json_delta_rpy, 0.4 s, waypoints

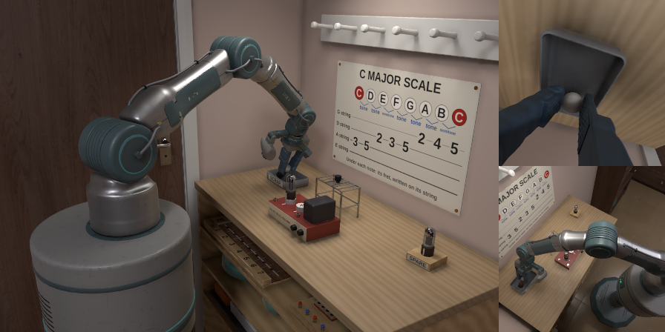R 716 283 916, 6 42 -91, -99 12 -1, 26. Base. Camera -268 -921 1483, 54 77 -34, 82 -57 -1

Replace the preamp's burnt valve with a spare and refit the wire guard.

{"arm": {"position": {"x": -2.7, "y": -25.1, "z": -27.8}, "rotation": {"roll": -0.3, "pitch": 0.2, "yaw": 0.0}, "grip": 0.26}, "base": {"forward": 0.2, "left": -0.2, "turn_left": 0.0}}
